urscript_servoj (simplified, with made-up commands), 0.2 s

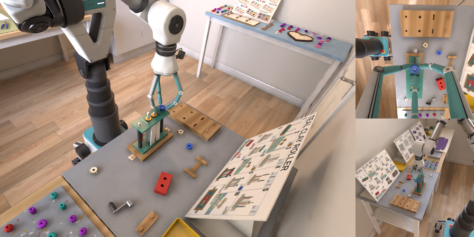R joints 140 18 -129 123 122 -54 108, 470 -28 161, 0 -1 -100, 88 -48 1, 30, tips 0 -21 199, 19 11 199, -19 11 199. Torso joints 307. Base. Camera 835 -450 637, -41 60 -69, 76 64 10
servoj([2.4422, 0.3068, -2.2474, 2.1424, 2.1264, -0.9491, 1.8829])
rq_move(211)
set_thumb([0.000, -0.021, 0.199])
set_index([0.019, 0.011, 0.199])
set_middle([-0.019, 0.011, 0.199])
set_torso([0.307])
set_base([0.000, 0.000, 0.0000])

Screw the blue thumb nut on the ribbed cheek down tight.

servoj([2.3661, 0.3815, -2.1583, 2.1495, 2.0495, -1.0443, 1.3326])
rq_move(210)
set_thumb([0.000, -0.022, 0.199])
set_torso([0.306])
set_base([0.000, 0.000, -0.0002])
